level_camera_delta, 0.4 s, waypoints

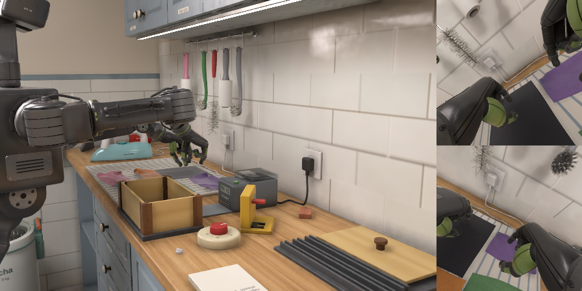R -90 317 1501, -11 97 21, 90 0 44, 27, tips 15 18 125, 15 76 125, 6 44 74, -10 41 66, -21 39 59. L -134 344 1634, 25 96 8, -87 26 -42, 11, tips 15 -28 124, 15 -64 125, 6 -44 75, -10 -40 66, -21 -39 59. Base. Camera 406, 0 17 99, 100 1 0

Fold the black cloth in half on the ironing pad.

R480509555500500500501t500500500i500500500r500500500l500500500 L469491550477503512511t500509500i500490500m500500500r500500500l500500500 B500500500
